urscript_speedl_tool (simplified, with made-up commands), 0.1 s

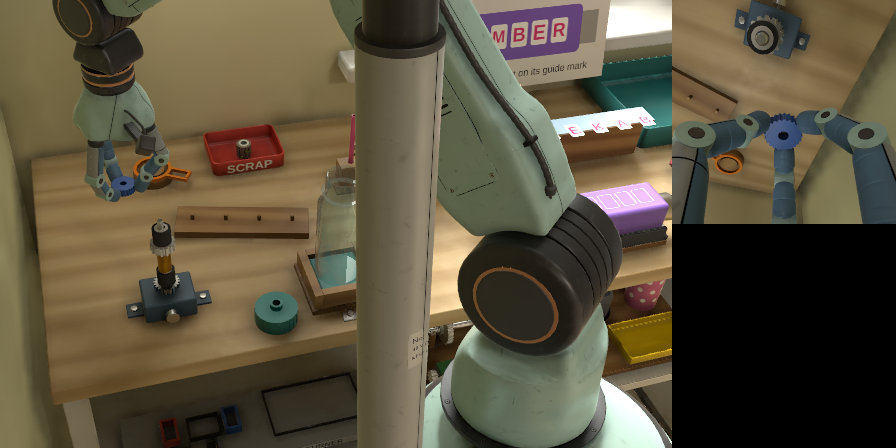R -238 714 881, -1 100 0, -100 -1 -9, 24, tips 0 -21 146, 17 10 146, -17 10 146. Base. Camera 889, 3 66 75, 100 -5 0

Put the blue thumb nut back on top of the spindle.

speedl(in_tool([0.109, -0.069, -0.138, -0.04, -0.06, -0.69]), a=5)
rq_move(239)
set_thumb([0.000, 0.000, 0.000])
set_index([0.000, 0.000, 0.000])
set_middle([0.000, 0.000, 0.000])
set_base([0.000, 0.000, 0.00])
